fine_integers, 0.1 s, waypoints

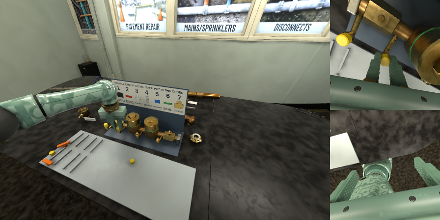R 340 -285 408, 0 -1 -100, -25 -97 1, 110. L 617 288 78, -1 1 -100, 8 -100 -1, 18. Base. Head 6 36. Camera 217 9 500, 80 8 -59, 10 -100 0
33990,-28457,40754,31102,-4006,42,11000,61681,28811,7813,-31296,-1258,117,1767,0,0,0,988,6281

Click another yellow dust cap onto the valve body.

33949,-28500,40780,31172,-3914,-28,11000,61740,28710,7851,-31301,-1213,121,2767,-27,14,2,916,6281
